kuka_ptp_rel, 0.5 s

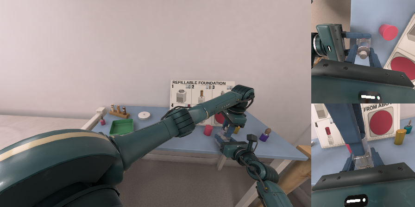R joints 36 -1 -34 73 -135 28 -26, 634 98 799, 67 71 -20, 73 -69 0, 44. L joints 80 -2 -45 34 -134 104 152, 629 89 843, 0 -1 -100, 80 59 0, 34. Torso joints 255. Base. Head 44 27. Camera 95 64 1212, 63 62 -46, 70 -71 0

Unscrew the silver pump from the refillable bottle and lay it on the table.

R: PTP_REL {A1 -0.02, A2 0.04, A3 -0.03, A4 -0.03, A5 0.08, A6 -0.06, A7 -0.05}
R: GRIP(20.5)
L: PTP_REL {A1 0.80, A2 -0.24, A3 0.11, A4 -0.55, A5 0.13, A6 0.41, A7 0.78}
L: GRIP(23.6)
